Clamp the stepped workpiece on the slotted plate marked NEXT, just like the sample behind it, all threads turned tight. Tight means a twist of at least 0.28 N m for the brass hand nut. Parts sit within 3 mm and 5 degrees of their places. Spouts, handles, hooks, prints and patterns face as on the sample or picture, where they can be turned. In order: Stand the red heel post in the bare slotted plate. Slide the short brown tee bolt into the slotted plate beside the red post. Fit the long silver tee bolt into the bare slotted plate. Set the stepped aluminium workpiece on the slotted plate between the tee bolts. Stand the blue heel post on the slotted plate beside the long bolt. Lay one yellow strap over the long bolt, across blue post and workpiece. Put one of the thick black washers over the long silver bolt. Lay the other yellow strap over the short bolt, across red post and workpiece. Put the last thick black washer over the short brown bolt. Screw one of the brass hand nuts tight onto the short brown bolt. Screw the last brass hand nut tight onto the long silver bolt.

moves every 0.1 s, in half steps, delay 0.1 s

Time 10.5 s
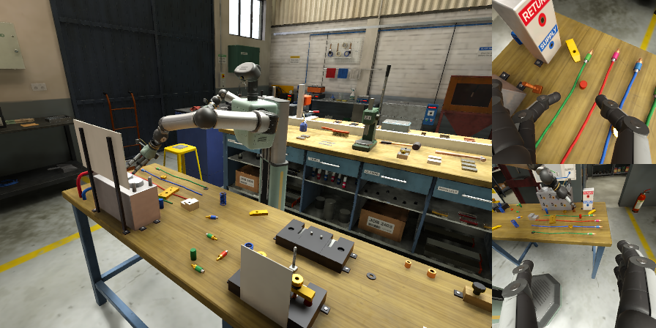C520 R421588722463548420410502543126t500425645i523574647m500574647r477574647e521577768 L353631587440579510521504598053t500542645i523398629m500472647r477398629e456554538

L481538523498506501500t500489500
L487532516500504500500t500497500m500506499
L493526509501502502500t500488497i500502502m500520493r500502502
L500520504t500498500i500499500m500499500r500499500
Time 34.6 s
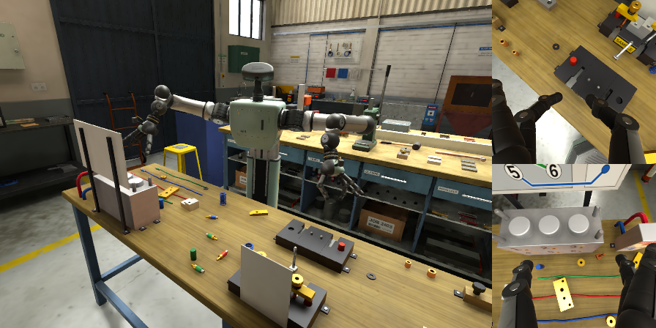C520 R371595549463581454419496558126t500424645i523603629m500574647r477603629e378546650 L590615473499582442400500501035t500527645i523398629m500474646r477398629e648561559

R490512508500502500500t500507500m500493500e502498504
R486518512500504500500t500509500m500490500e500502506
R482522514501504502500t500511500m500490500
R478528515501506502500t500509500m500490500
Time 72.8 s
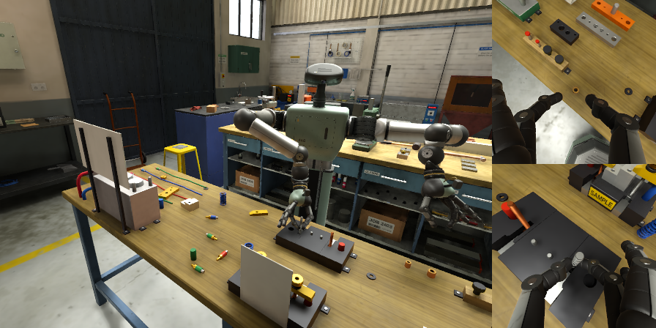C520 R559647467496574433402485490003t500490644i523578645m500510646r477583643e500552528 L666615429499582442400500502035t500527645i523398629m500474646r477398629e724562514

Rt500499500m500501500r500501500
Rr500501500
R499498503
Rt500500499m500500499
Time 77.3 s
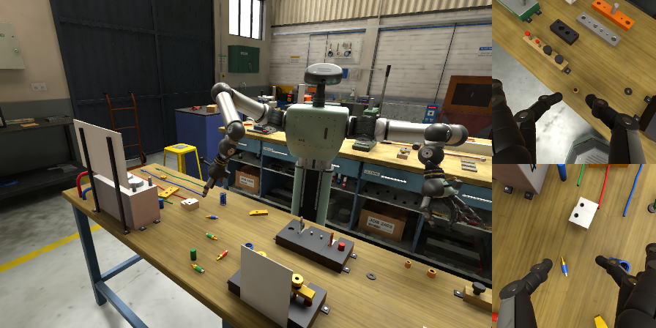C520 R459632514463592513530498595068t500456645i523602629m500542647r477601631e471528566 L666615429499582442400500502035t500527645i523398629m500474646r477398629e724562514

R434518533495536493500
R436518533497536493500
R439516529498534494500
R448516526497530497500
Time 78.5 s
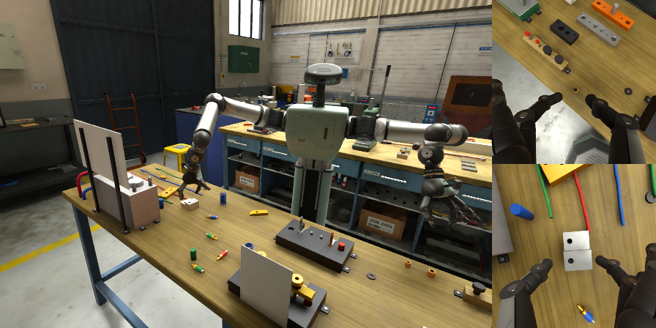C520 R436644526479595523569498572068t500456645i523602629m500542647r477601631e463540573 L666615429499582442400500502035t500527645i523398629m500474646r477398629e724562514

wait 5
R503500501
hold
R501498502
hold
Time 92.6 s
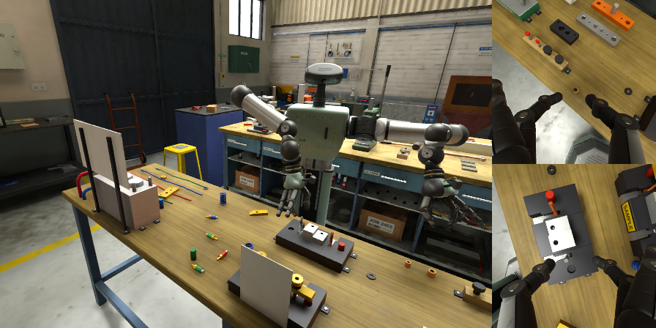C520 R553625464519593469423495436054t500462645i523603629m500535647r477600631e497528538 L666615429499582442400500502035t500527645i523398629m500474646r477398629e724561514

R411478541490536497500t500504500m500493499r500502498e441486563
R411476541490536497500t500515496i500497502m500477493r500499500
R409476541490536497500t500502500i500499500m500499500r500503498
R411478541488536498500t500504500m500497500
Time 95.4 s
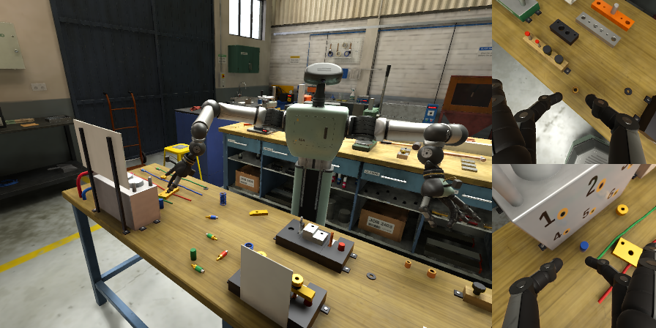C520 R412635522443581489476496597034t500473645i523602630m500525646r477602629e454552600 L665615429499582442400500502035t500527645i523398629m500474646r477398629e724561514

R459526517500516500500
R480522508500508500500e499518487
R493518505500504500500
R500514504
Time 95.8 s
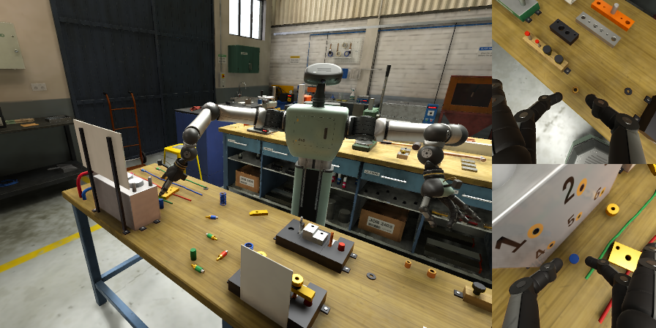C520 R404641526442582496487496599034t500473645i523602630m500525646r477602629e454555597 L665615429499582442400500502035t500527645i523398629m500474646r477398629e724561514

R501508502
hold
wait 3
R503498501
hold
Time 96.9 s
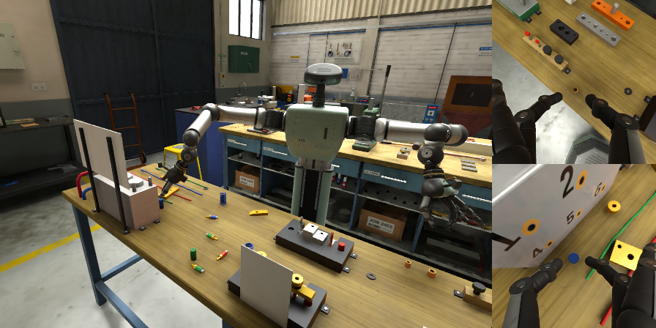C520 R404642525442581496487496599034t500473645i523602630m500525646r477602629e454556596 L665615429499582442400500502035t500527645i523398629m500474646r477398629e724562514

R498512501
R493528499
R489538500e498526490
R489538500
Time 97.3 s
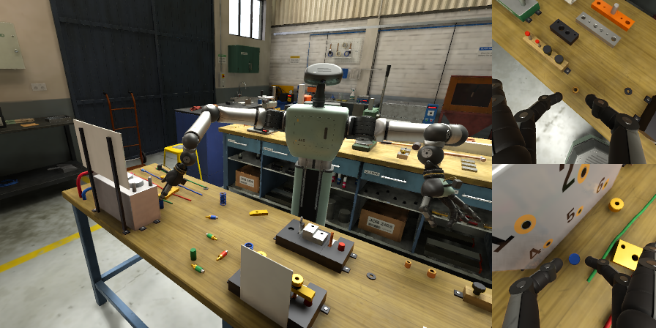C520 R403647525442582496487496599034t500473645i523602630m500525646r477602629e454557595 L666615429499582442400500502035t500527645i523398629m500474646r477398629e724562514

R493532503
R496520502
hold
R503500501
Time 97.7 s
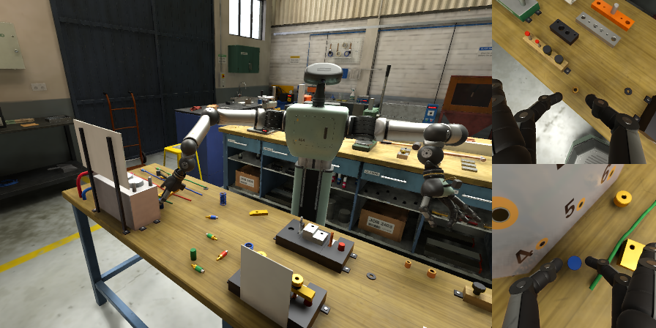C520 R401653525442582496487496599034t500473645i523602630m500525646r477602629e454561594 L665615429499582442400500502035t500527645i523398629m500474646r477398629e724561514

Rt500502500i500501499m500499500
Rt500505500m500495500
Rt500508500m500492500
Rt500511500m500490500
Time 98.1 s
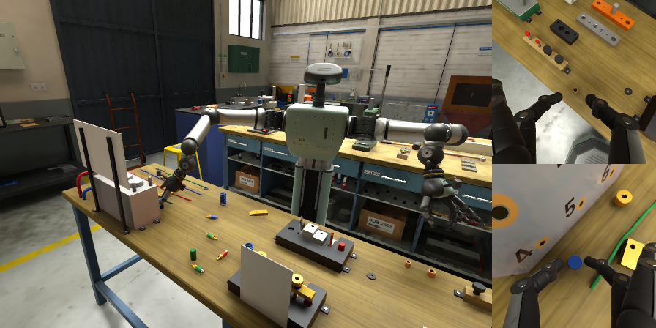C520 R401653525442582496487496599031t500475645i523601630m500524646r477602629e454561594 L665615429499582442400500502035t500527645i523398629m500474646r477398629e724561514

Rt500502500m500498500
Rt500506498i500499500m500491497r500497503
Rt500510496i500497503m500485494r500494505
Rt500512495i500494505m500482492r500494505
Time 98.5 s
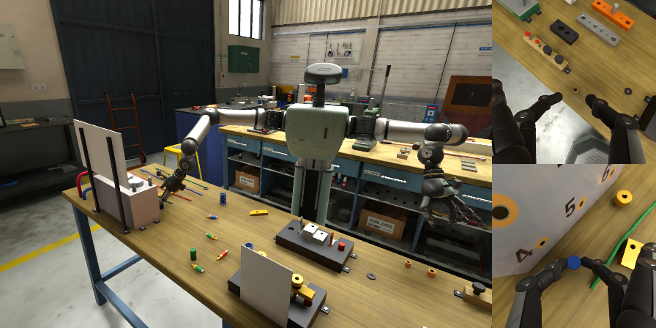C520 R401653525442582496487496599017t500481645i523599632m500517646r477601630e454561594 L665615429499582442400500502035t500527645i523398629m500474646r477398629e724561514

Ri500494505m500483493r500494505
Rt500512495i500494505m500483493r500494505
Rt500512496i500495504r500493505
Ri500496503r500493505
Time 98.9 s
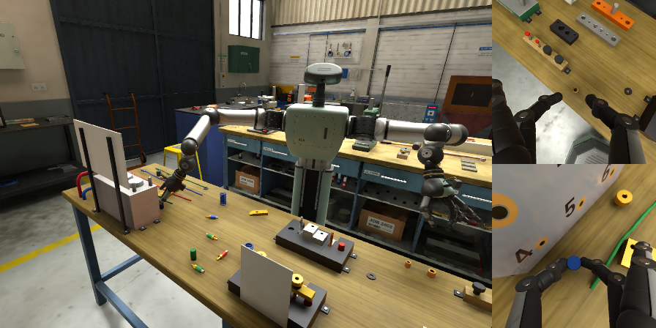C520 R401653525442582496487496599016t500482644i523592638m500516646r477594636e454561594 L665615429499582442400500502035t500527645i523398629m500474646r477398629e724561514

hold
R501494502r500496503
R504480500
R514464497500496500500r500499500
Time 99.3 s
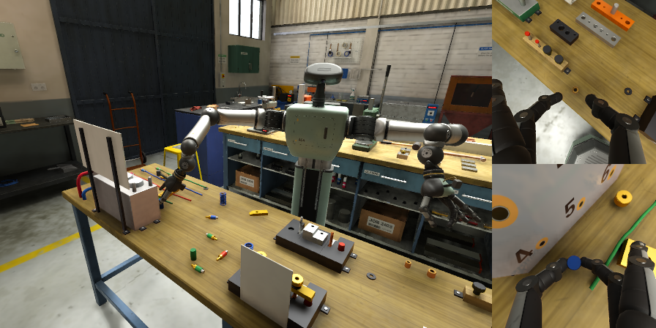C520 R401653525442582496487496599016t500482644i523589640m500516646r477588641e454561594 L665615429499582442400500502035t500527645i523398629m500474646r477398629e724561514

R541456490500488500500
R570454480500480500500
R586454473500474500500
R590458472500472500500
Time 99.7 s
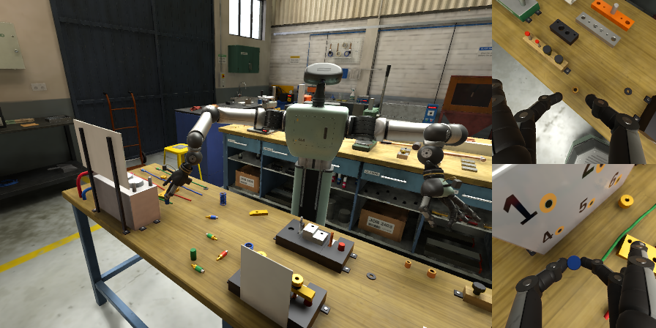C520 R412643521443582489476496597016t500482644i523589640m500516646r477583644e454558597 L665615429499582442400500502035t500527645i523398629m500474646r477398629e724561514

R593458469500472500500
R594460470500474500500e504478488
R594460470500472500500
R594460470500472500500
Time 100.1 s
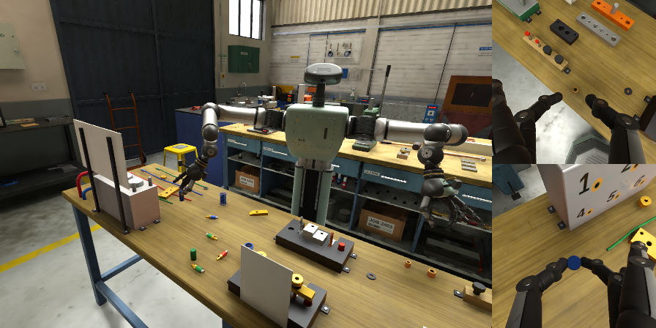C520 R433635514446581477456496590016t500482644i523589640m500516646r477583644e454555598 L665615429499582442400500502035t500527645i523398629m500474646r477398629e724561514

R594462470500472500500
R595462468500472500500e509466468
R594468470500472500500e514454464
R596472470500470500500
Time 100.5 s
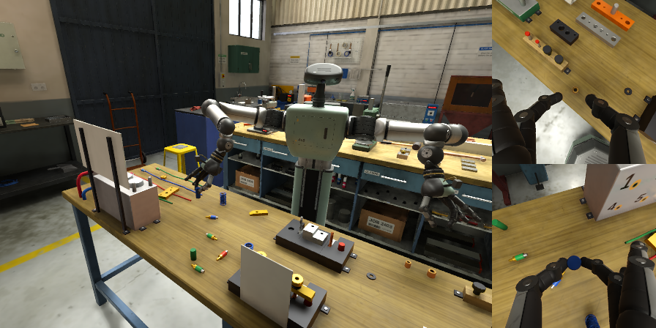C520 R454627507452581466437496578016t500482644i523589640m500516646r477583644e455550594 L665615429499582442400500502035t500527645i523398629m500474646r477398629e724561514

R597478469502470499500
R599482468501470497500e517474452
R599488468499470498500e523460452
R597492469500470500500e526462448
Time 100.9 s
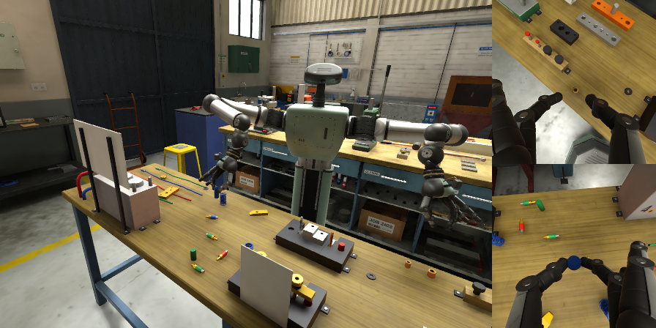C520 R476623499462581457421496562016t500482644i523589640m500516646r477583644e458543585 L666615429499582442400500502035t500527645i523398629m500474646r477398629e724561514

R599496468500470500500e527478444
R600502466499470498500e526488442
R597508467499470498500e527492444
R597512469500470500500
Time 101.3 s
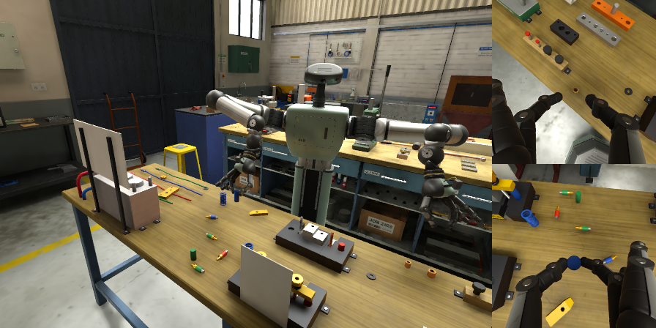C520 R498623491472582449409496542016t500482644i523589640m500516646r477583644e464536572 L666615429499582442400500502035t500527645i523398629m500474646r477398629e724561514

R597516469500470500500
R596518470500470500500e524522443
R596520470497470499500e529524443
R594522470499470498500
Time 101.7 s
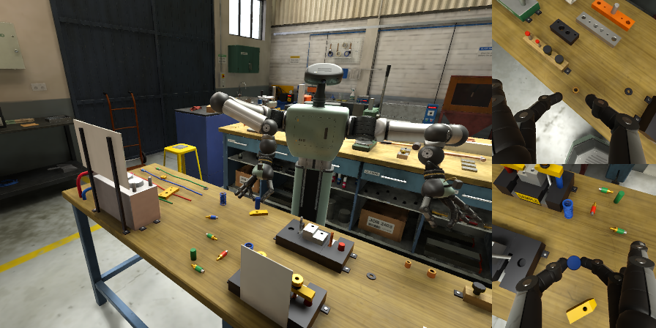C520 R520627484484582444402495520016t500482644i523589640m500516646r477583644e471538558 L666615429499582442400500502035t500527645i523398629m500474646r477398629e724561514

R593520469500472500500
R594520470500472500500
R586520473499472498500
R571518478499476498500
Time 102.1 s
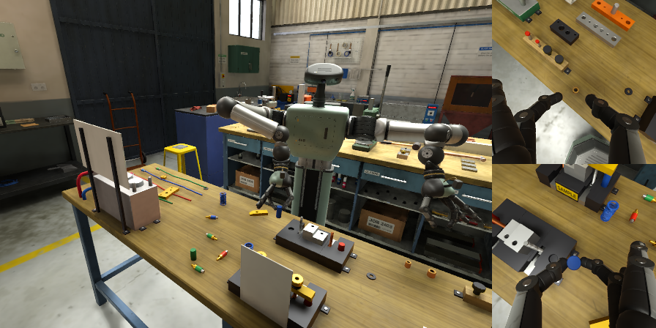C520 R541632476497582442400495499016t500482644i523589640m500516646r477582644e480541545 L666615429499582442400500502035t500527645i523398629m500474646r477398629e724561514

R548516485499484498500
R529516492497490499500
R514514498
R505512502500498500500e508504493
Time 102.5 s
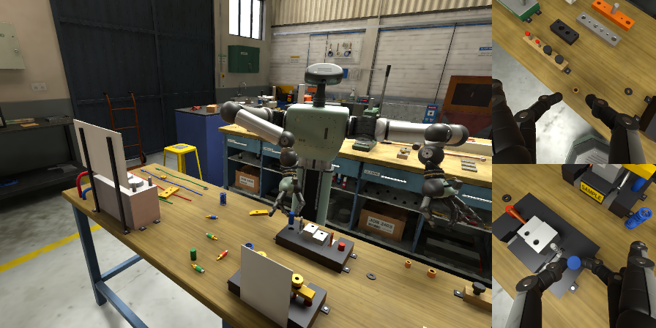C520 R551637473504581442401496488016t500482644i523589640m500516646r477582644e485546540 L666615429499582442400500502035t500527645i523398629m500474646r477398629e724561514

R501508502
R499504503
hold
hold
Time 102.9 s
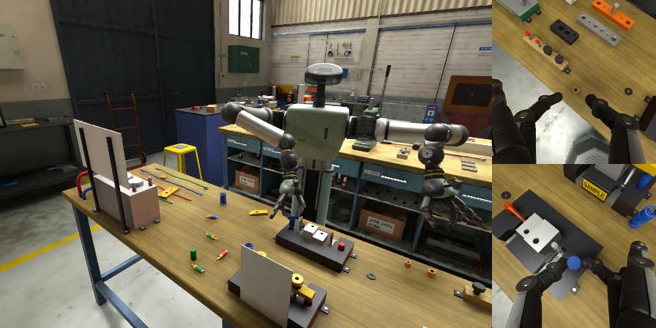C520 R551639473504581442401496487016t500482644i523589640m500516646r477582644e486547538 L666615429499582442400500502035t500527645i523398629m500474646r477398629e724561514

hold
hold
hold
R497498503
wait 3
R500508504
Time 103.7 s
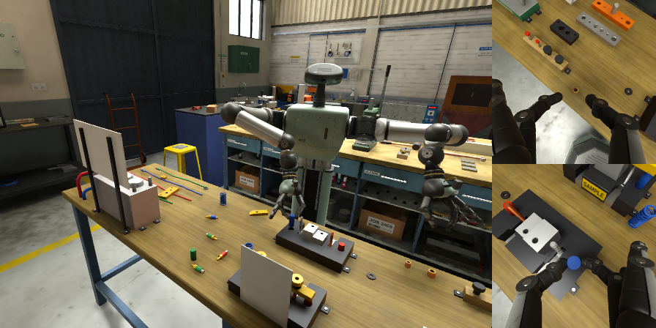C520 R551639473504581442401496487016t500482644i523589640m500516646r477582644e485547539 L666615429499582442400500502035t500527645i523398629m500474646r477398629e724561514

R502516504501500497500
R501518502
R499516503
R499516503
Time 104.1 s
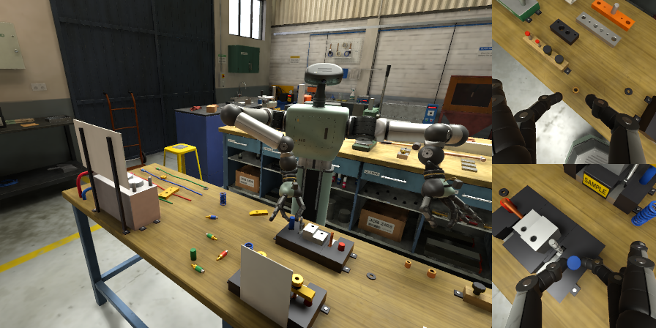C520 R551642473505582443401497487016t500482644i523589640m500516646r477582644e485549538 L666615429499582442400500502035t500527645i523398629m500474646r477398629e724561514

R499514503
hold
R500500504
hold
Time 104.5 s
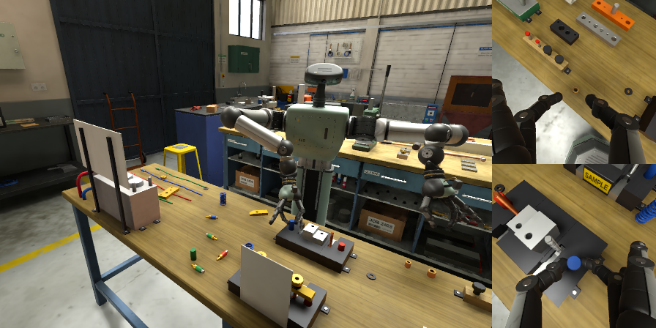C520 R551645473505582443401497487016t500483644i523589640m500516646r477582644e485551538 L666615429499582442400500502035t500527645i523398629m500474646r477398629e724561514

hold
R499500503t500509497m500487496r500505497 L482498509500504500500t500502500m500498500
Rt500503499m500496499r500502499 L461498516500510500500t500503500m500497500
Rt500499500m500500499r500500501 L438496523500516500500
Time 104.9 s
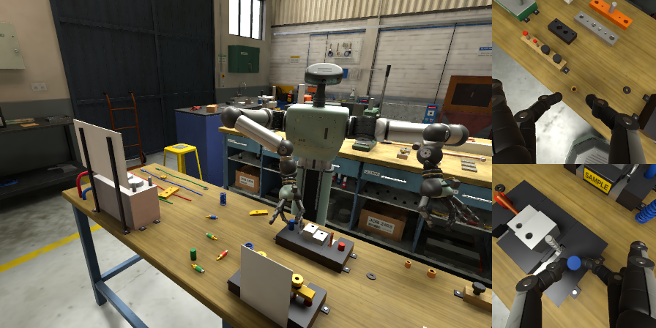C520 R551645473505582443401497487016t500482644i523589640m500516646r477583644e485551538 L663615430497582443400500504037t500528645i523398629m500473646r477398629e724561514

Rm500500499r500499500 L418496531499520498500
Rt500499500m500500499 L406498534499524498500
Rt500499500m500501500r500498501 L402498536500526500500
Rt500496500i500503498m500503501r500503499 L401498538500526500500e464472459
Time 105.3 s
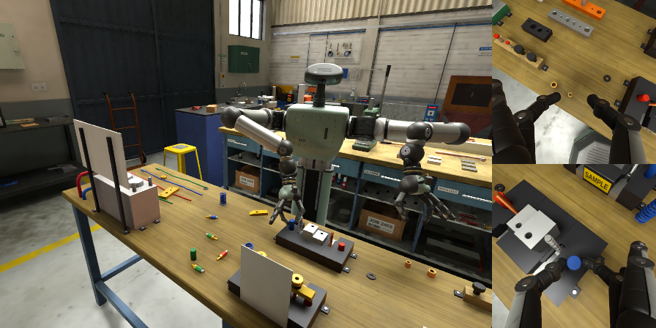C520 R551645473505582443401497487019t500481645i523589640m500518645r477582644e485551538 L645616436489582443402501520041t500530645i523398629m500472646r477398629e719558508

R499494503t500492500i500506495m500508501r500508496 L401496538500526500500e456468455
R497480503i500509493m500507501r500513492 L400496536500526500500e453472454
R491464506500502500500t500495500m500504500r500514489 L401500538500526500500e450472456
R470452517500508500500r500511492 L402500540500526500500e445476455
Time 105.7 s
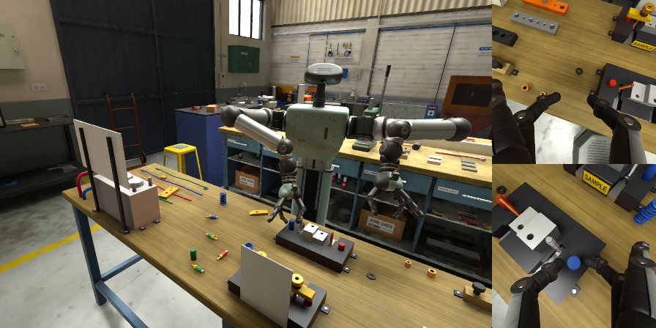C520 R551642473505582443401497487032t500474645i523593637m500524647r477590639e485550538 L623616444479582447408501539041t500530645i523398629m500471646r477398629e711552498

R444448527500512500500 L403500544500526500500e443482456
R423458538500516500500i500504497m500501500r500504497 L403502548500526500500e440480458
R408474544500520500500i500504497r500505495 L405504547500524500500e436482459
R404482546499522498500i500504497 L407508548500526500500e433486463
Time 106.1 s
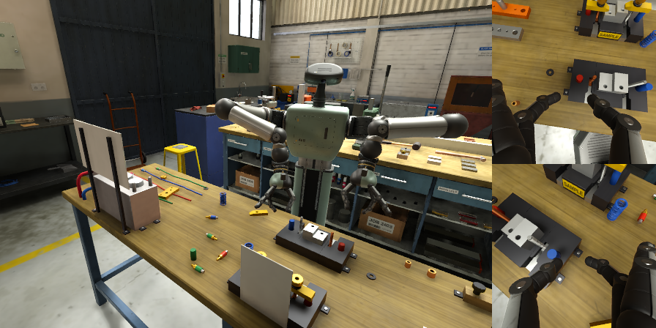C520 R537633479499582442400497498034t500473645i523597634m500525646r477599633e478543547 L601616454469582452417502556041t500530645i523398629m500471646r477398629e697546489

R405484543499522498500i500504496 L411508551500526500500e430490466
R405484543500522500500r500502498 L412510555500526500500e426492467
R404482546500522500500 L413512557500526500500e425494470
R407482547500522500500r500502498 L416512560500526500500e425496474
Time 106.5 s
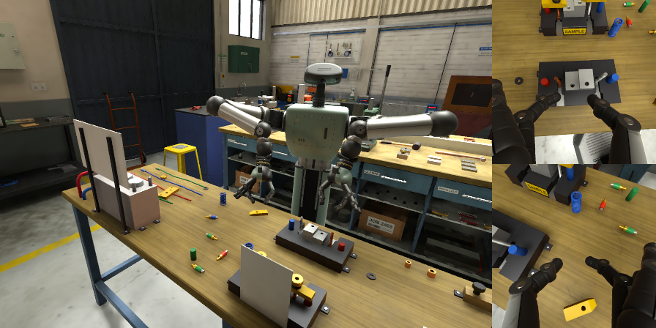C520 R516630489490582443401498514035t500473645i523601630m500526646r477598633e466542564 L581619465461582459430502571041t500530645i523398629m500471646r477398629e681543481

R406482545500522500500r500505496 L420516563500526500500e422502478
R406482545500522500500 L420518563498526501500e421506480
R406482545500522500500 L421520565498526501500e418508484
R406482545500520500500 L424520568500524500500
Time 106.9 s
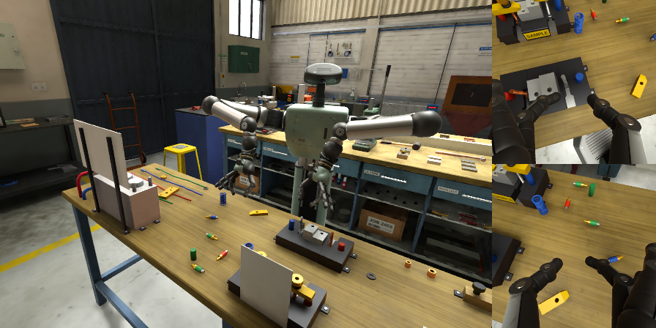C520 R495626498481581445405499531035t500473645i523602629m500526646r477600631e458545584 L563623479454582467445503584041t500530645i523398629m500471646r477398629e663543476

R406482545500522500500r500502498 L427520569500524500500
R406480545500522500500 L427522571501526502500
R408480544500522500500 L429522570501526502500
R410482543500522500500r500502498 L431522569500524500500
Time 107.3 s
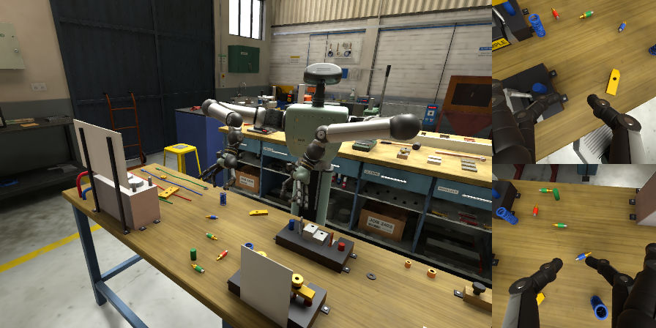C520 R473622508473581449411500546035t500473645i523602629m500526646r477601631e454551604 L545628495448582476463503593041t500530645i523398629m500471646r477398629e645545474

R410482543500522500500 L430524567498524501500
R408480544500522500500r500503497 L431532565498524501500e421524513
R410480543500522500500 L436544561500522500500
R413482542500520500500 L456556546500516500500
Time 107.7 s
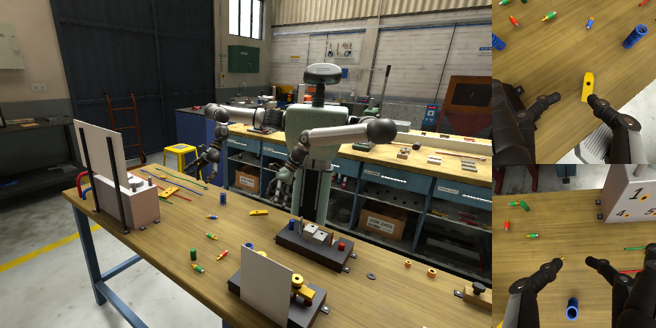C520 R452619517466582453420500560035t500473645i523602629m500526646r477601631e455558619 L529635510445582485480504598041t500530645i523398629m500471646r477398629e626550476

R421484539500518500500 L475564529501510502500
R439486531501516502500 L490554513
R461488520501512502500 L498538505
R482492509 L503524503500502500500
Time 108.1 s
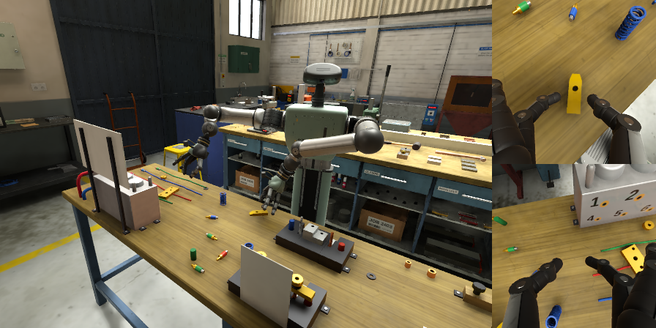C520 R436616525460582458428500569035t500473645i523602629m500526646r477601631e456562626 L523648515444582489486504599041t500530645i523398629m500471646r477398629e618560478

L503516501
L503510501
L503506501
hold
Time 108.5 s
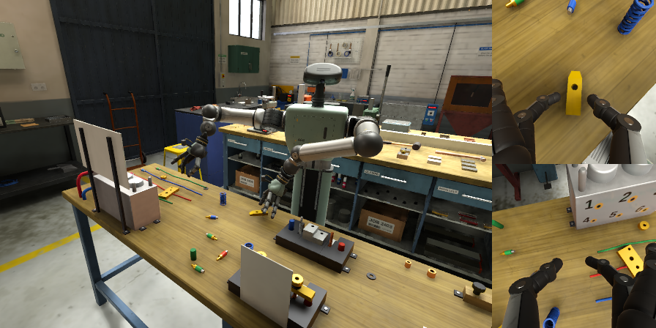C520 R434616526460582459429500570035t500473645i523602629m500526646r477601631e456562627 L524651515444582490487504599041t500530645i523398629m500471646r477398629e617563478

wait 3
L503498501
R504496500 L504498500
R506496500
L504498500
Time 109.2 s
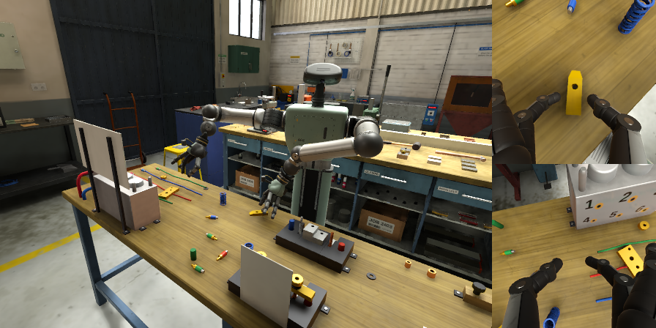C520 R435616525459582459429500570035t500473645i523602629m500526646r477601631e456562627 L524651515444582490487504599041t500530645i523398629m500471646r477398629e618563478

hold
hold
L496508502498498501500
L490518502499498503500
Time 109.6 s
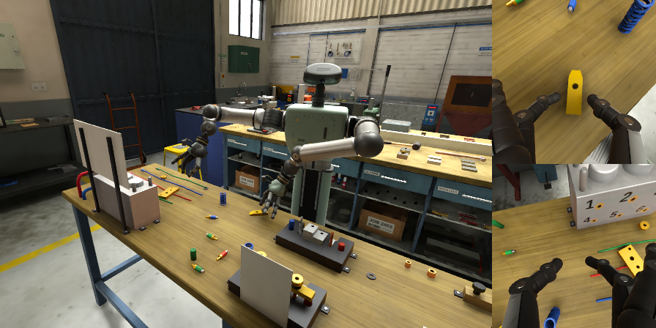C520 R435615525459582459429500570035t500473645i523602629m500526646r477601631e456562626 L524652515444582489487504599041t500530645i523398629m500471646r477398629e618563478

L488524503
L491524499
L496522500
L500516500
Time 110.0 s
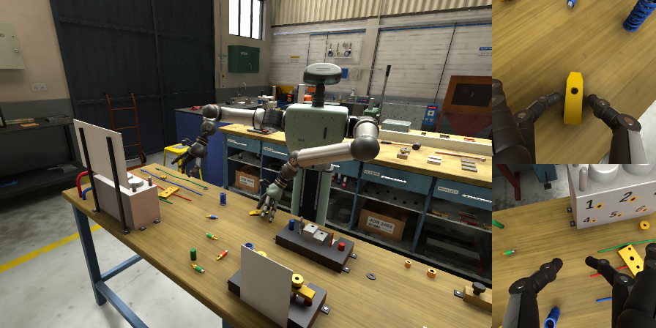C520 R435616525459582459429500570035t500473645i523602629m500526646r477601631e456562626 L521657515444582489486504599041t500530645i523398629m500471646r477398629e616567479

hold
L503502501
hold
Lt500499500m500501500
Lt500496500m500505500
R503498501 Lt500492500m500508500
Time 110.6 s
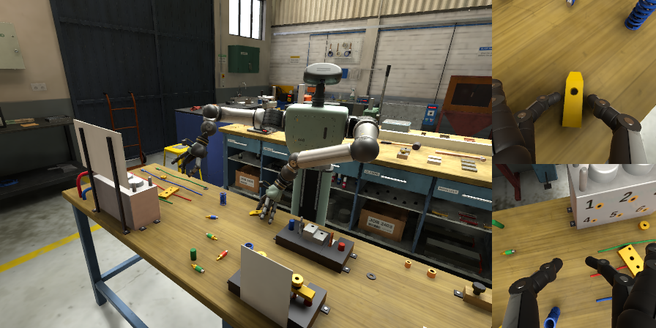C520 R435615525459582459429500570035t500473645i523602629m500526646r477601631e456562626 L521658515443582489486504599040t500530644i523398629m500472646r477398629e615569479

Lt500489500m500510500
Lt500497500m500501500
L504502500t500496499i500502502m500508498r500502502
Lt500490496i500506505m500519492r500506505
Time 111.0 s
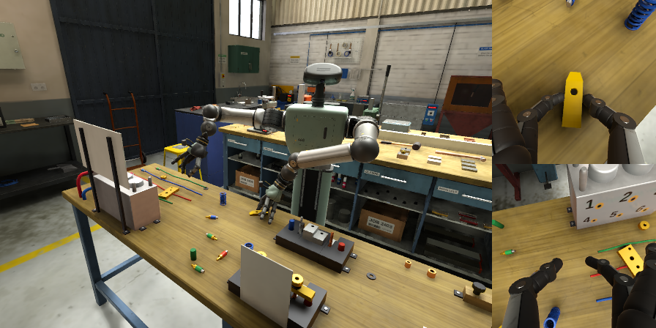C520 R435616525459582459429500570035t500473645i523602629m500526646r477601631e456562626 L521658515443582489486504599027t500523645i523398629m500478647r477398629e615569479

Lt500483493m500529487
Lt500482493i500506505r500506505
Lt500481492i500506505m500528487r500506505
Lt500481493i500506505r500506505
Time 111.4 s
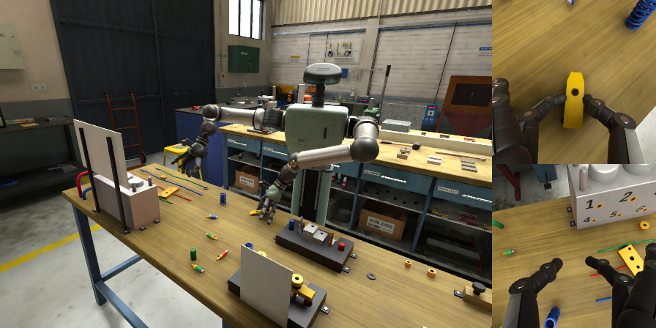C520 R435616525459582459429500570035t500473645i523602629m500526646r477601631e456562626 L521659515443582489486504599022t500522644i523403634m500482645r477403634e615569479

Li500507505r500507505
Li500504503r500504503
R506498500 L504498500
R520498496500496500500 L504486500
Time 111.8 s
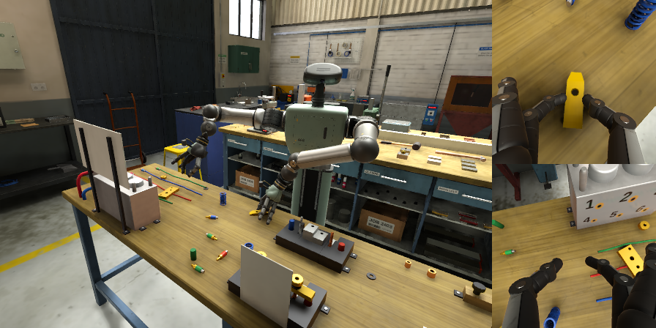C520 R435616525459582459429500570035t500473645i523602629m500526646r477601631e456562626 L521659515443582489486504599022t500521644i523410639m500482645r477409639e615569479

R540498488500492500500 L503470501t500484494i500501501m500525489r500502501
R567496479500486500500 L501448502t500486496m500521492
R586496473500482500500e496476474 L503428501t500484494m500524490
R596496472500480500500e496468469 L504416500t500482493m500527488r500503501
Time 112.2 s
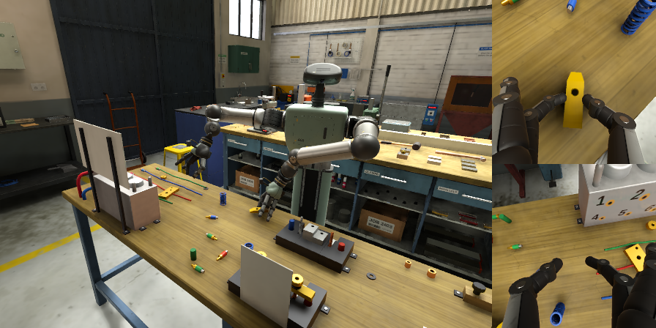C520 R443616522462582457425500566035t500473645i523602629m500526646r477601631e456561624 L521653515444582489486504599022t500521644i523411640m500482645r477412640e616565478

R594496470500480500500e496470463 L502410499t500481492m500529486r500504502
R573498477500484500500 L503416501r500505503
R550498486500490500500 L501424502m500528487r500505503
R526498494500494500500 L502444504
